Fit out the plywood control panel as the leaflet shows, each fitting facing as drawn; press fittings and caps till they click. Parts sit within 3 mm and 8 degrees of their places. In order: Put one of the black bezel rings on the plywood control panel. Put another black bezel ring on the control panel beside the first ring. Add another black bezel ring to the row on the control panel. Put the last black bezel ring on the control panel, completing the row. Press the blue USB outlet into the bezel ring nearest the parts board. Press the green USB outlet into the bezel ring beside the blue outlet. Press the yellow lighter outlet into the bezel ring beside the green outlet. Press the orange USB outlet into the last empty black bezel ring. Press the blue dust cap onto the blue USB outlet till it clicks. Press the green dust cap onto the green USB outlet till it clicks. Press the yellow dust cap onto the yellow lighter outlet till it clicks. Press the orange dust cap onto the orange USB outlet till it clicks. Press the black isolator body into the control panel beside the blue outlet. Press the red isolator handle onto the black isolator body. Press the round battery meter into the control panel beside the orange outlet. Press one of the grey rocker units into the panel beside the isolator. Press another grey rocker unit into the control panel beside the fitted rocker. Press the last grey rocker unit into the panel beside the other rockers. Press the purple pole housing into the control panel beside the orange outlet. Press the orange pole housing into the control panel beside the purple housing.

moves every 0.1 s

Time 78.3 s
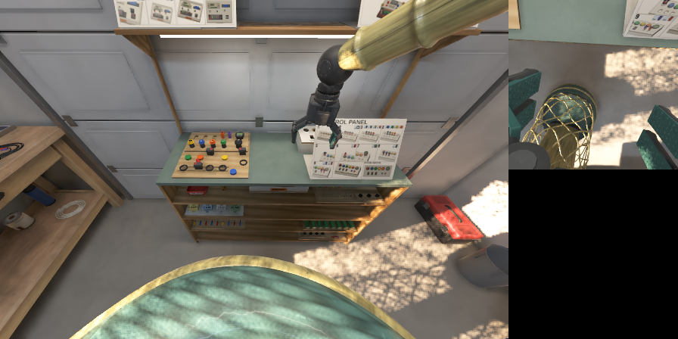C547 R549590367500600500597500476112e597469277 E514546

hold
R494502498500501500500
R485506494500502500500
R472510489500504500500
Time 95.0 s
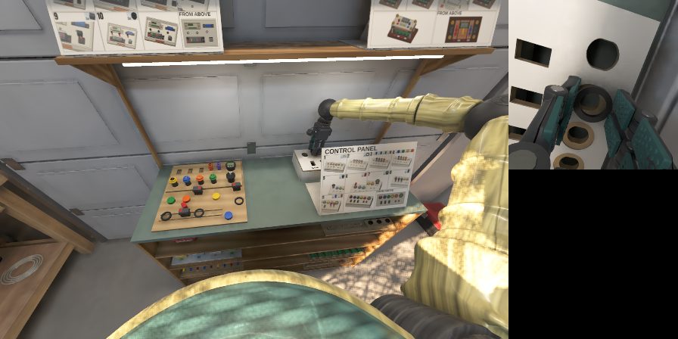C545 R584644435500600500490500599040e638547334 E490544

hold
hold
hold
hold
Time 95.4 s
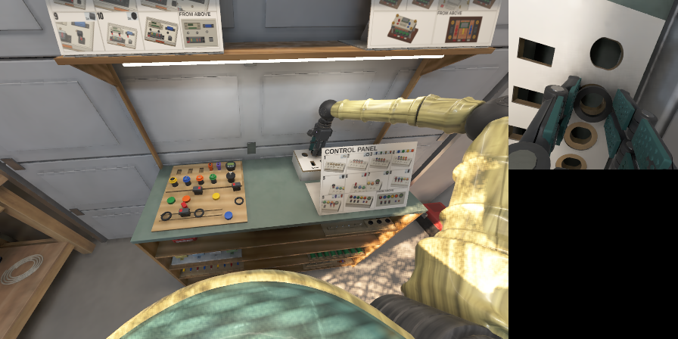C545 R584644434500600500490500599040e638548334 E490544

R500501499
R500503499
R499505500
R499505500
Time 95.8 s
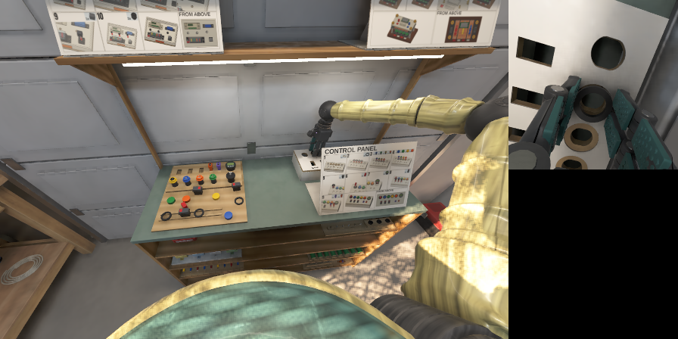C545 R584646434500600500490500599040e638548334 E490544

R499505500
R500503499
R499499500
hold
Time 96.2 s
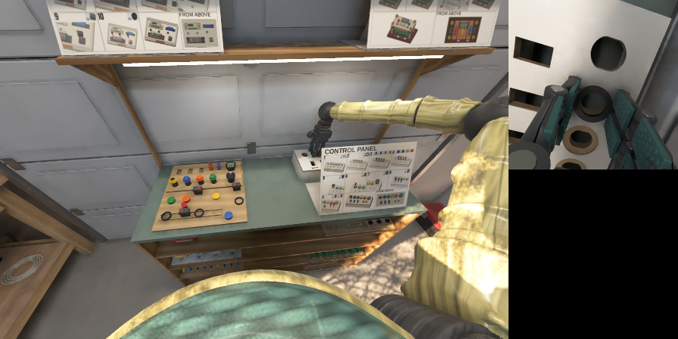C545 R584646434500600500490500599040e638548335 E490544

hold
R500500499
hold
hold
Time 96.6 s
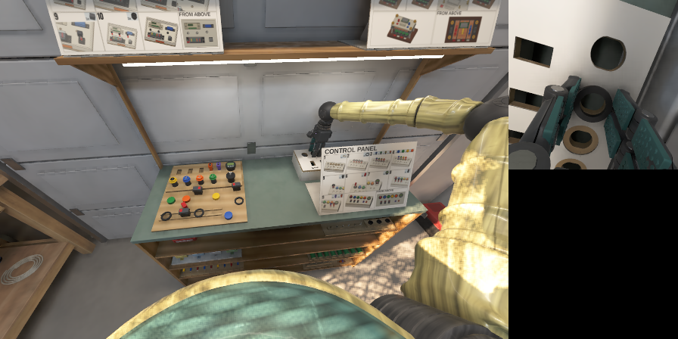C545 R584646434500600500490500599040e638548335 E490544

R499500500500500500514
hold
hold
hold
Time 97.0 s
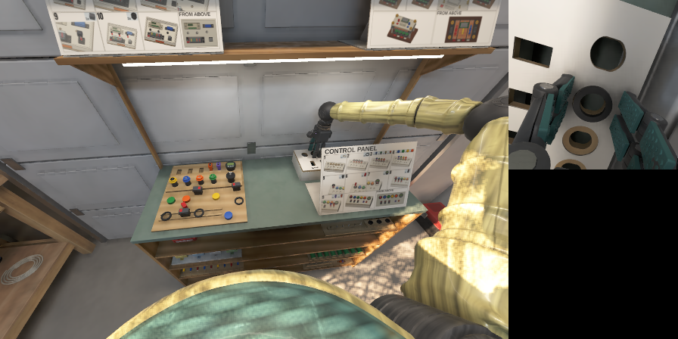C545 R584646434500600500490500599055e637548335 E490544

hold
R500495500
R499490499
R491488495
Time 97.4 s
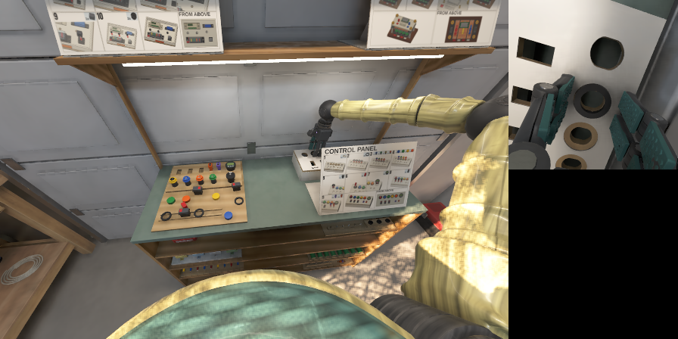C545 R583644434500600500490500599055e638547334 E490544

R481490490
R468493485e496493501
R457496479e493493504
R451499475e489492507
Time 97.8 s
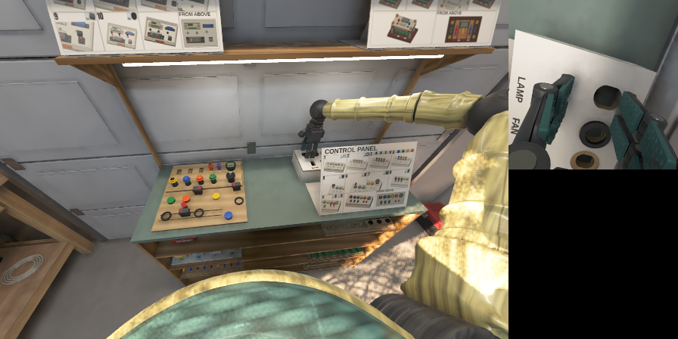C545 R571642428500600501490499599055e636544335 E490544

R449500475500500500504e486491509
R448500475e484492511
R448500474e482491512
R448501474e479491513
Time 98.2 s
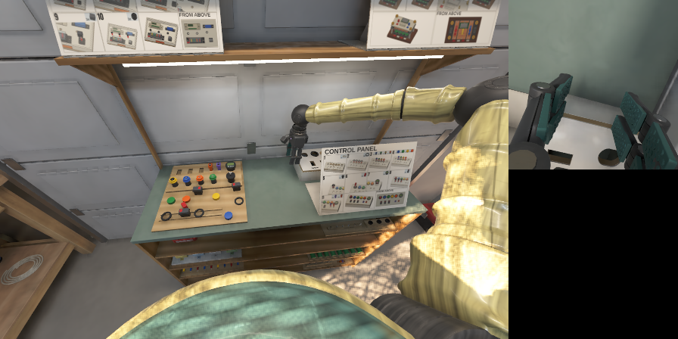C545 R549642418500600501490499599059e629540339 E490544

R448501474e477492514
R449501475e475492515
R449501475e472492516
R448502474e470493516
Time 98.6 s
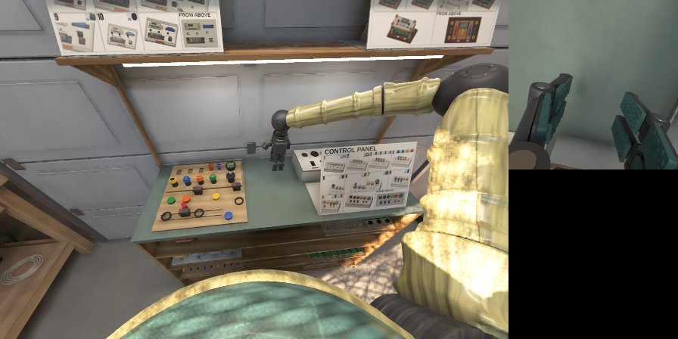C545 R524643406500600501490499599059e618536346 E490544

R448502474e468493516
R449501475499499500500e466493516
R449501475e464494516
R449502474e463494515
